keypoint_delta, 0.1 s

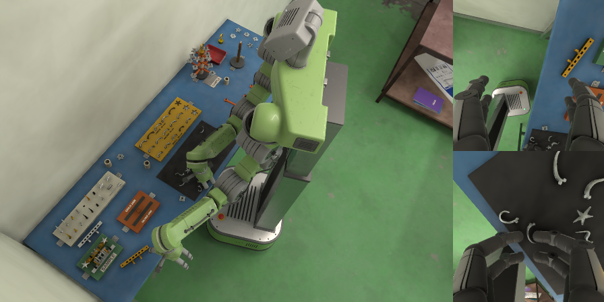R 34 1499 647, 16 98 11, -55 0 83, 13, tips 18 -15 131, 18 15 130, -18 15 131, -18 -15 131. L -90 1377 283, 0 100 0, -93 0 38, 126, tips 18 74 147, 18 -74 147, -18 -74 147, -18 74 147. Base. Camera 1505, 8 88 47, 100 -9 0

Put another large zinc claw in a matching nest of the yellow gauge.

R500501500494501509506501491t500506500i500495500m500495500r500505500 L500500500 B500500500
